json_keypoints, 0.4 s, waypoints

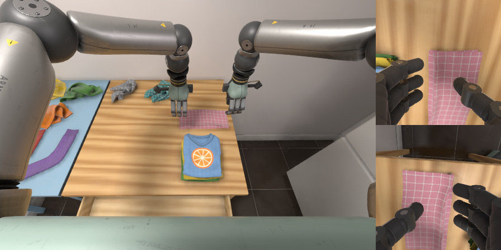R 599 -194 928, 0 0 -100, -99 -15 0, 37, tips 0 -28 145, 23 27 146, 0 27 147, -23 27 146. L 583 34 931, -1 0 -100, 100 -1 -1, 38, tips 0 28 145, 23 -27 147, 0 -27 147, -23 -27 147. Base. Head 0 54. Camera 129 -2 1445, 58 0 -82, 0 -100 0
{"right": {"points": [598.5, -194.1, 1048.2, 627.3, -189.8, 928.3, 570.8, -198.4, 928.1], "thumb": [0.0, -28.3, 144.8], "index": [23.0, 26.7, 146.4], "middle": [0.0, 26.6, 146.5], "ring": [-23.0, 26.6, 146.5]}, "left": {"points": [583.8, 33.4, 1050.8, 611.7, 33.4, 930.6, 554.0, 34.2, 931.0], "thumb": [0.0, 28.5, 145.1], "index": [23.0, -26.9, 146.9], "middle": [0.0, -26.9, 146.5], "ring": [-23.0, -27.0, 146.7]}, "base": [0.0, 0.0, 0.000], "head": [0.001, 0.950]}

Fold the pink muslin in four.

{"right": {"points": [627.6, -151.4, 1034.4, 652.2, -135.2, 914.2, 602.8, -169.3, 914.5], "thumb": [0.0, -29.1, 144.8], "index": [23.0, 27.3, 146.4], "middle": [0.0, 28.2, 146.5], "ring": [-23.0, 27.2, 146.4]}, "left": {"points": [572.8, 47.0, 1046.7, 600.8, 57.4, 926.7, 545.8, 33.7, 926.7], "thumb": [0.0, 29.3, 145.0], "index": [23.0, -27.5, 146.9], "middle": [0.0, -27.6, 146.5], "ring": [-23.0, -27.6, 146.6]}, "base": [0.1, 0.0, 0.000], "head": [0.003, 0.950]}
